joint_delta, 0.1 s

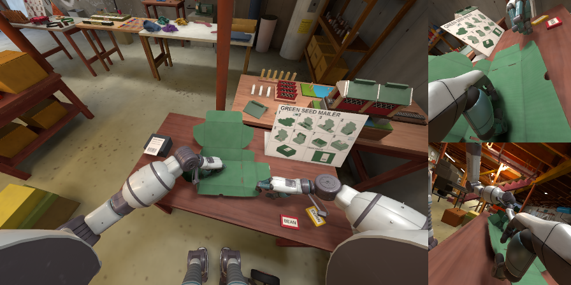R joints -14 64 -15 117 124 -40 -87, 327 -229 53, 2 49 -87, 31 83 47, 16, tips 24 33 134, 26 84 135, 9 55 93. L joints 24 34 -47 115 41 -61 -14, 451 2 -2, 0 0 -100, -43 90 -1, 10, tips 24 -37 130, 26 -82 132, 9 -54 90. Torso joints 553. Base. Head 0 54. Camera 120 0 744, 59 0 -81, 0 -100 0

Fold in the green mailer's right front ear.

R503503502503500501504500t500499500i500500500m500500500 L497501497492496507493493t501496500i501505501m500500496 T499 B500500500
